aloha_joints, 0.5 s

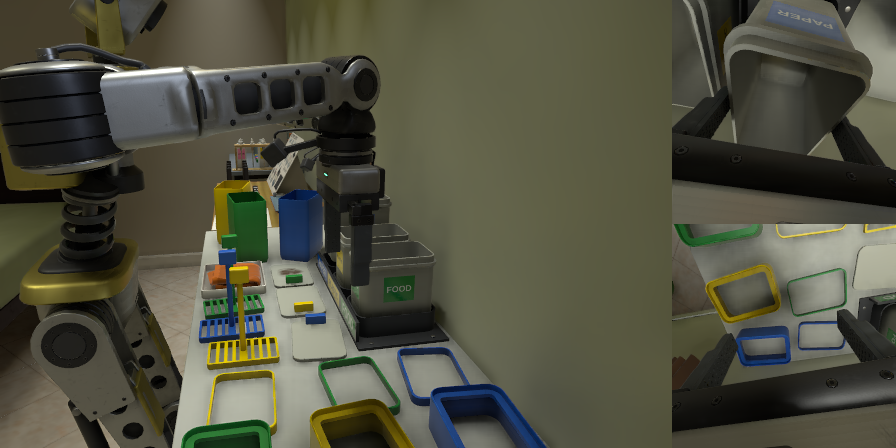R joints 102 87 -97 112 -87 95 -155, 355 -415 252, 0 0 -100, 0 100 0, 110. L joints 87 33 -93 93 70 -75 60, 541 125 191, 34 -1 -94, 5 100 1, 105. Torso joints 455. Base. Camera 194 -959 457, 25 93 -27, 96 -26 0
[1.513, 0.573, -1.624, 1.621, 1.216, -1.314, 1.053, 0.95, 1.788, 1.514, -1.687, 1.948, -1.522, 1.660, -2.705, 1.00, 0.455, 0.000, 0.000, 0.000]

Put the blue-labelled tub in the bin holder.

[1.492, 0.573, -1.630, 1.622, 1.193, -1.298, 1.062, 0.86, 1.788, 1.515, -1.687, 1.949, -1.522, 1.659, -2.706, 1.00, 0.455, 0.000, 0.000, 0.000]
